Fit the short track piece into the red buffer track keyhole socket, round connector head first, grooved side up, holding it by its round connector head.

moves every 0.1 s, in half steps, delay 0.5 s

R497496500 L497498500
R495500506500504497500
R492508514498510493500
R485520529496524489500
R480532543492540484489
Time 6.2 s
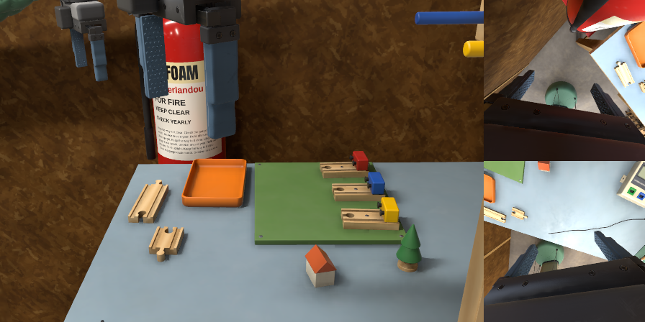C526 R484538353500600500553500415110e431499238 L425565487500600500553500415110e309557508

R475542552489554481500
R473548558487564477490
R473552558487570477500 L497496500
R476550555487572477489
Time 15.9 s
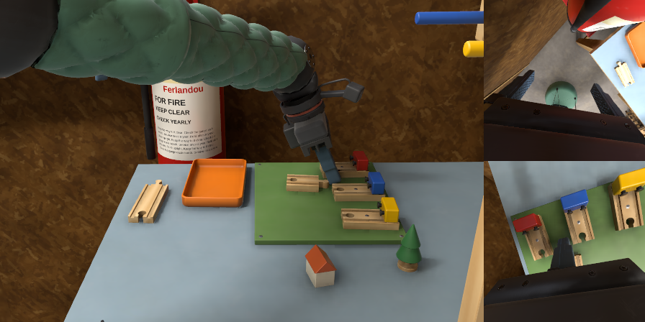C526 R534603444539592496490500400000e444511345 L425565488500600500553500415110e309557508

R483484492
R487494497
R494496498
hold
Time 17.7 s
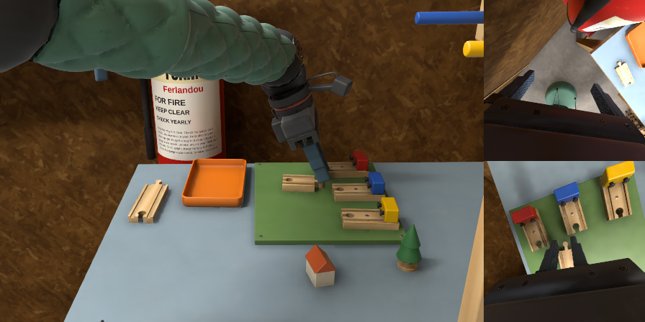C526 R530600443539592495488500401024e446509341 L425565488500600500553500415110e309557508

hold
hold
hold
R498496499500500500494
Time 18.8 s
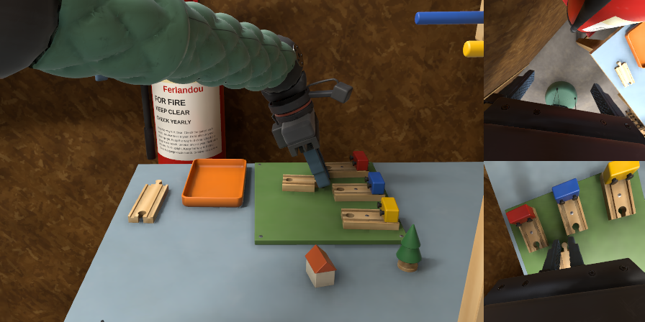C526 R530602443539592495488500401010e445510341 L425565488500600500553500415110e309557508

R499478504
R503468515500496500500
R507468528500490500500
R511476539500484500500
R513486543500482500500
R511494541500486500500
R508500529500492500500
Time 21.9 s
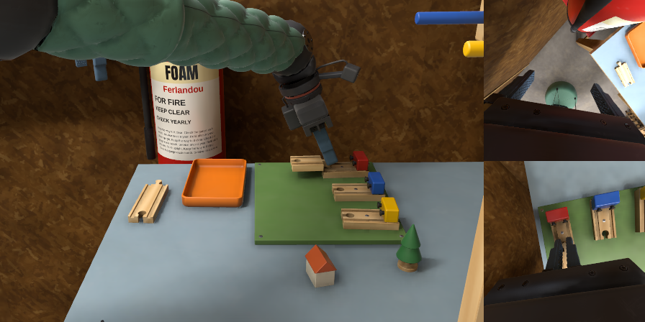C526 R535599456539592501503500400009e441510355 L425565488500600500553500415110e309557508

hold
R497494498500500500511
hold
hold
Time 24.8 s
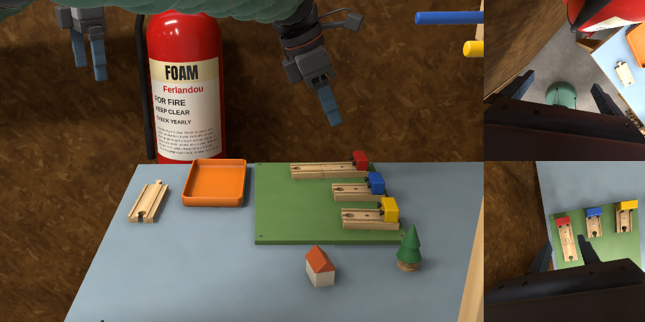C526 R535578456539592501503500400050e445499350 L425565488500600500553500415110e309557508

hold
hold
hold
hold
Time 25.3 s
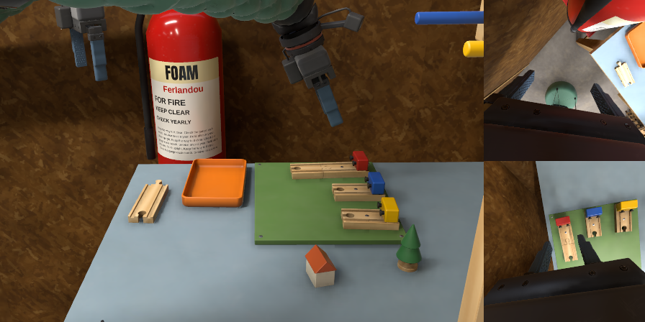C526 R535578456539592501503500400050e445499350 L425565488500600500553500415110e309557508

done
